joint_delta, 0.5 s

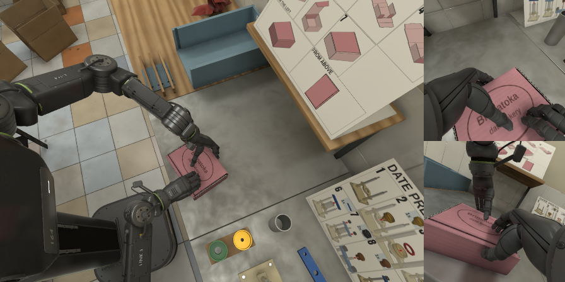R joints 18 26 -64 121 -23 -63 76, 435 22 882, 38 33 -86, 91 6 42, 47, tips 13 9 105, 17 68 105, 4 68 106, -10 69 102, -23 71 92. L joints 56 39 -73 101 54 -62 80, 514 65 886, -25 -47 -85, -94 -10 34, 81, tips 12 10 103, 18 -89 104, 3 -90 105, -10 -90 102, -24 -88 86. Torso joints 759. Base. Camera 464 -192 1641, 12 38 -92, 94 -34 -2

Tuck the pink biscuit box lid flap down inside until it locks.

R499499500495497504502485t500506499i500500500m500500500r500500500l500500500 L498502499505501501498500t500499500i500503501m500502500r499501500l500500500 B500500500
